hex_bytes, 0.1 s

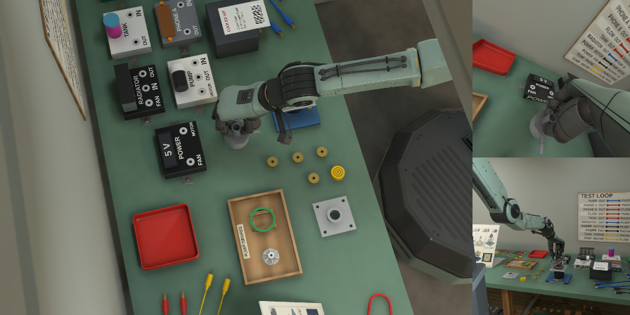R 14 1509 636, 0 100 0, -98 0 19, 12, tips 19 40 148, 30 72 150, 7 70 149, -14 51 68. Base. Camera 1591, 1 94 35, 100 -1 0

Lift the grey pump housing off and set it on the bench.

801801848800800800FF5800800800800800800800800800800800800800800800
